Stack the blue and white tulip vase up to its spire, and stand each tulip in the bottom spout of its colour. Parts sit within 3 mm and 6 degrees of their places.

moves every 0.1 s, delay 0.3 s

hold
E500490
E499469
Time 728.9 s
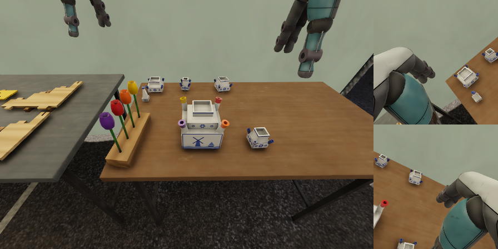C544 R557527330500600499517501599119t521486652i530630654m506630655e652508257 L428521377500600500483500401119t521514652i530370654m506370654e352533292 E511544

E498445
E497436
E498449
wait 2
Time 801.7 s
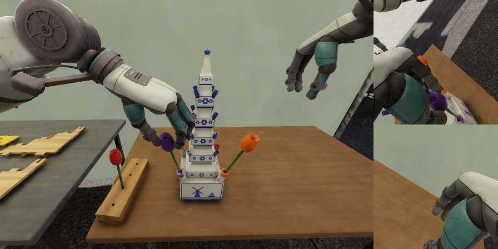C528 R581526351500600500499500600049t521523653i529593654m506593654e656520251 L490546318519596520403516518032t521469653i530417654m505416655e352533288 E510528

L499498500m500499500
L498492498
L497485497
L495476495
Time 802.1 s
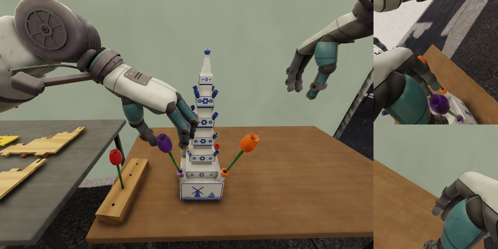C528 R581526351500600500499500600049t521523653i529593654m506593654e656520251 L490546318519596520403516518052t521478653i530406655m506406655e352533288 E510528

L493470494500499500500
L487471495498498502500e498487495
L480477497497496504500
L470491501495494505500
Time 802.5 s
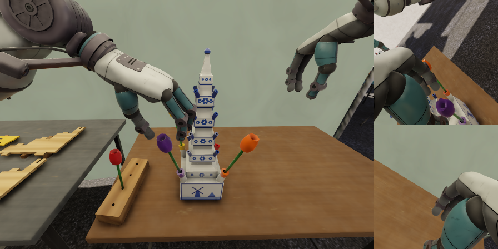C528 R581526351500600500499500600049t521523653i529593654m506593654e656520251 L488539316519596520403516518052t521478653i530406655m506406655e352531288 E510528

L461505505494493506500
L457516511493492507500
L456522516493492507500
L459527521493491508500e487508479
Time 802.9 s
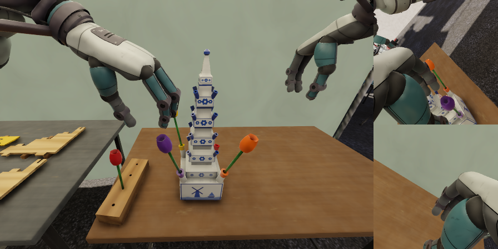C528 R581526351500600500499500600049t521523653i529593654m506593654e656520251 L480532315514597517402512512052t521478653i530406655m506406655e349528284 E510528

L463530524493491508500e489508484
L470531522494492507500e494507490
L478532517495494506500e495507492
L486528510498496505500
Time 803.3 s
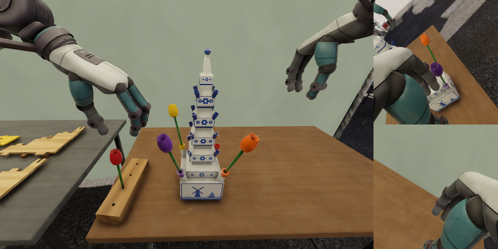C528 R581526351500600500499500600049t521523653i529593654m506593654e656519251 L460541321502600507400502498052t521478653i530406655m506406655e343532274 E510528

L494521504499498503500
L499511501
L500504500
hold
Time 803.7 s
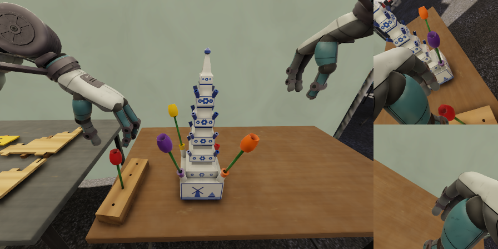C528 R581526351500600500499500600049t521523653i529593654m506593654e656520251 L451554327495600500401495491052t521478653i530406655m506406655e340535270 E510528

L500500500
L500501500
L500507500
L500514500501500500500t501498500i500501500m500502500
L499520500t501494500i500505500m500506500
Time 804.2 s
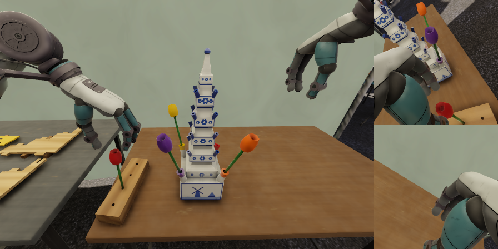C528 R581526351500600500499500600049t521523653i529593654m506593654e656520251 L451555327495600500401495490052t521478653i530406655m506406655e340536270 E510528

L499521500t500491500i500508500m500509500
L499519500t500489500i500510500m500511500
L499515500t500489500i500511500m500511500
L500509500t500496500i500505500m500506500
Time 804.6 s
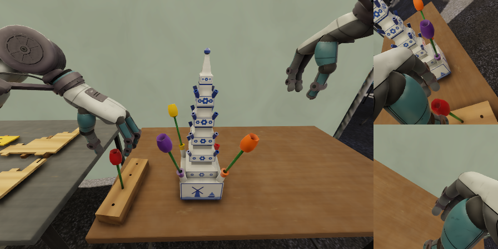C528 R581526351500600500499500600049t521523653i529593654m506593654e656520251 L451561327494600501401495490046t522475653i530409655m506409655e339537268 E510528

Lt500496500i500505500m500504500
Lt500497499i500502500m500502499
Lt501487496i500508498m500504498
Lt502479493i500512496m500507497
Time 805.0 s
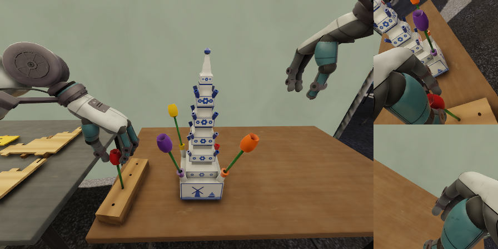C528 R581526351500600500499500600049t521523653i529593654m506593654e656520251 L451567327494600501401495490026t521466654i530419655m506420655e338539267 E510528

Lt501482494i500510496m500506497
L500499500t501487497i500508498m500505499
L500491500t501488497
L501482500t501487497m501506499
L502474499
Re500501500 L502469500t501488497m501505498e505490508
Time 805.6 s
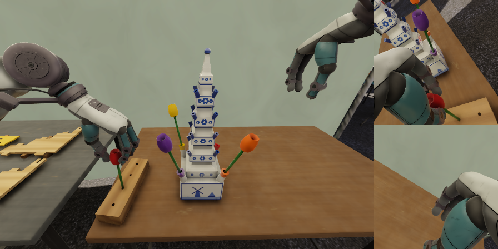C528 R581526351500600500499500600049t521523653i529593654m506593654e656520251 L451567327495600501401495490023t522464653i530421654m505421654e338539267 E510528

L503461500t501489497i499507498e507486511
L504453501t500489498i499506498m500504498
L507447502t500490497
L510445504t500489497
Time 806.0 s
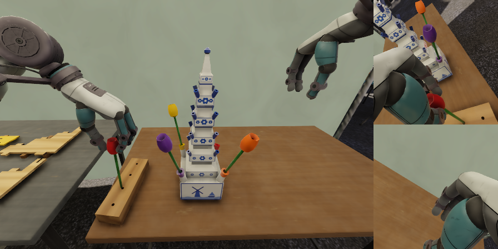C528 R581526351500600500499500600049t521523653i529593654m506593654e656519251 L451555327495600501401495490023t522464653i530421654m506421655e339536269 E510528

L515444507499501501500t501488497i500507498m500505498e522476530
L519446511498501501500t501485496i500509497e527473533
L524452515497502501500t501483496i500510497m500506498e532473536
L529460518497503502500e536474537
